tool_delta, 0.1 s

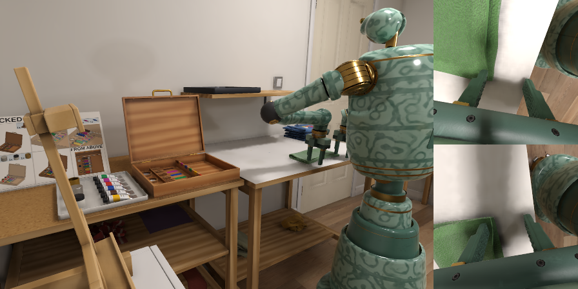R 666 374 1365, -5 100 8, 52 9 -85, 56. L 476 371 1238, -5 100 7, 52 9 -85, 56. Base. Camera 397, 0 23 97, 100 0 0

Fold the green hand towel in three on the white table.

R500495486500500500500 L499493486 B500500500
